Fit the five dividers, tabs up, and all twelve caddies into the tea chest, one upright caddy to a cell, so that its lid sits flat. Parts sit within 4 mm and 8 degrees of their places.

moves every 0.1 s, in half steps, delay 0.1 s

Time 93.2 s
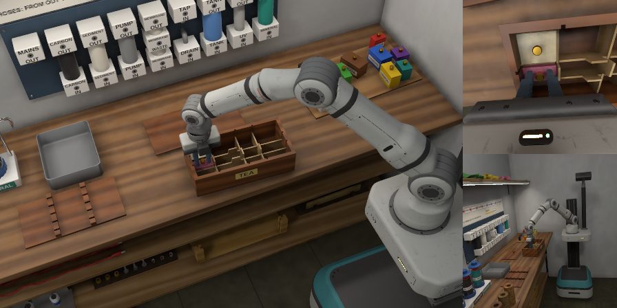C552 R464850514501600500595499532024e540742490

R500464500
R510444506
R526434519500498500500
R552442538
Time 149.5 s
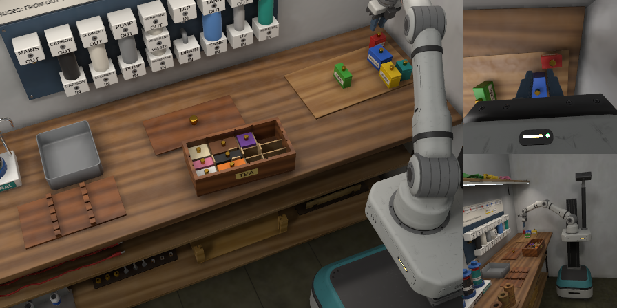C552 R616838655491598516589501545025e619758556

R508524512
R502518504
R500510500
hold
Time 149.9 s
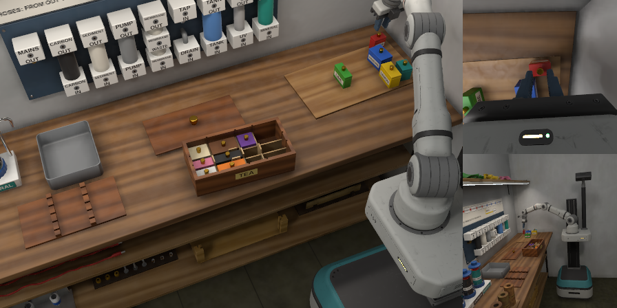C552 R618842658492598516589500545025e620762558

hold
R500498500500498500500
R500500500
hold
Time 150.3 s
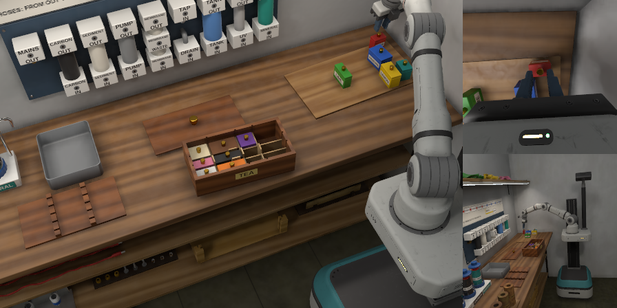C552 R618842658491598516589500546025e620762558

R500502500
R500516500
R500532500
R500538500
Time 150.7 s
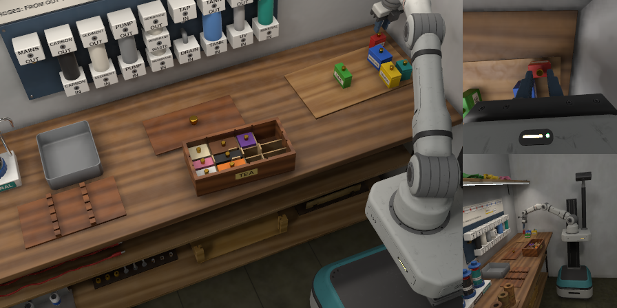C552 R618846658491598516589500546025e620763558

R500532500
R498520499
R498506499500500500482
hold
